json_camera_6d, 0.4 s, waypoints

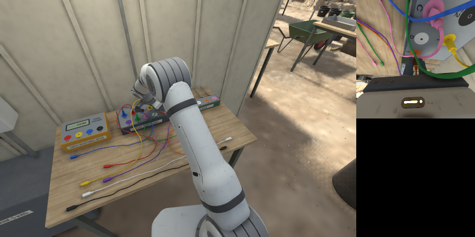R -96 -59 939, 36 35 87, -69 -53 50, 12. Base. Camera 732, 0 -69 -72
{"arm": {"position": [-0.096, -0.059, 0.939], "rotation": [-0.628, 0.776, -0.051, -0.691, -0.527, 0.496], "gripper": 0.012}, "base": [0.000, 0.000, 0.000]}

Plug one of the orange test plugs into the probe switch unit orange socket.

{"arm": {"position": [-0.096, -0.054, 0.944], "rotation": [-0.628, 0.777, -0.050, -0.690, -0.527, 0.496], "gripper": 0.000}, "base": [0.000, 0.000, 0.000]}
